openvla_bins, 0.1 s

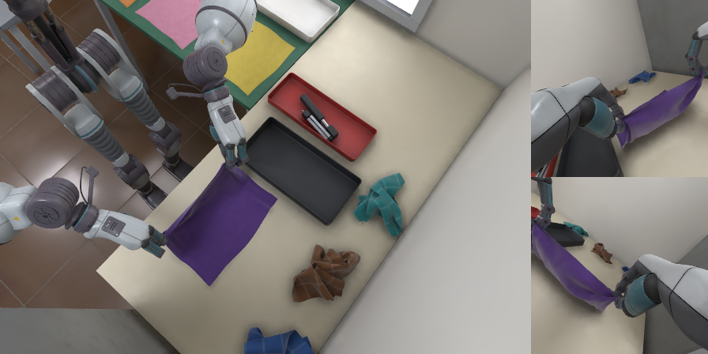R -275 165 916, 26 44 86, 87 27 -40, 0, tips 21 54 151, 31 69 154, 5 66 153. L -94 -44 986, 0 66 75, -59 -61 54, 0, tips 21 -51 152, 30 -67 154, 6 -62 154. Base. Camera 1047, 0 -34 -94

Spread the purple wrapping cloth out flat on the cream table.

123 126 134 130 125 126 0 128 128 128 128 128 128 128 128 128 124 126 134 130 127 128 0 128 128 128 128 128 128 128 128 128 128 128 128
